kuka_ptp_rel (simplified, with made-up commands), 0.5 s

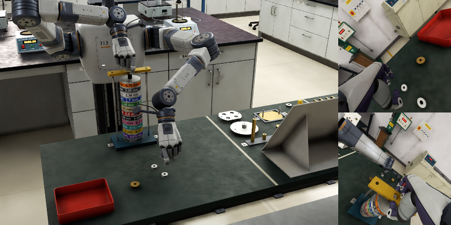R joints 130 22 -96 124 88 -83 101, 411 -2 299, 3 0 -100, 100 3 3, 16, tips 17 25 107, 17 68 108, 6 45 63, -10 42 56, -22 41 51. L joints 96 19 -116 78 62 -46 68, 687 47 59, 3 0 -100, -98 17 -3, 19, tips 17 -22 106, 17 -70 107, 6 -43 74, -10 -40 66, -21 -40 60. Torso joints 600. Base. Camera 1772 -300 800, -85 29 -43, 32 95 -1

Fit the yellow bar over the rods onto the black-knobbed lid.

R: PTP_REL {A1 -0.30, A2 -0.32, A3 -1.40, A4 1.16, A5 -1.27, A6 1.02, A7 1.58}
R: GRIP(0.9)
L: PTP_REL {A1 0.07, A2 0.03, A3 0.02, A4 0.09, A5 0.02, A6 -0.05, A7 0.01}
L: GRIP(18.9)
